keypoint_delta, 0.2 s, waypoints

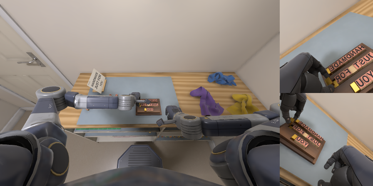R 169 554 211, 0 100 0, -1 0 100, 16, tips 15 25 124, 15 69 125, 7 44 75, -10 40 66, -21 39 60. L -7 588 329, 17 98 -1, -11 0 -99, 8, tips 15 -30 124, 15 -61 126, 7 -45 63, -10 -42 56, -22 -42 51. Base. Head 0 54. Camera 664, 0 81 58, 100 0 0

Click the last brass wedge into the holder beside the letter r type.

R501500499498500501498500501t500500500i500500500m500499500r500500500l500500500 L500508501500501507498501491t502489497i502511497m500500500r501501500l501501501 B500500500 E495498
